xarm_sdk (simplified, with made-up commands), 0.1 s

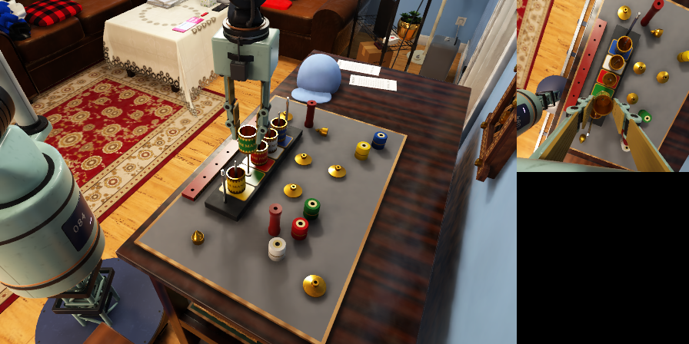R 599 95 188, 0 0 -100, 97 -26 0, 47. Camera 622 -562 707, 0 70 -71, 100 0 0
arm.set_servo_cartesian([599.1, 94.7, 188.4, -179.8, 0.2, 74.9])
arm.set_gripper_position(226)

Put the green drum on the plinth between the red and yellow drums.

arm.set_servo_cartesian([598.1, 94.7, 165.4, -179.9, 0.1, 74.9])
arm.set_gripper_position(199)
